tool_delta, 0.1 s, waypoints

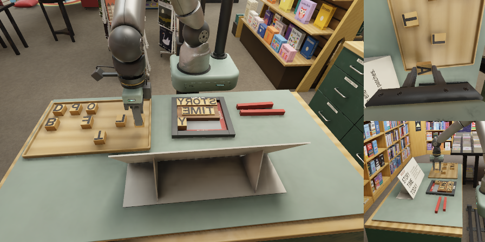R -122 409 438, 0 100 0, -8 0 100, 39. Camera 498, 1 70 72, 100 -2 0

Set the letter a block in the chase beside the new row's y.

R464504500499500494491
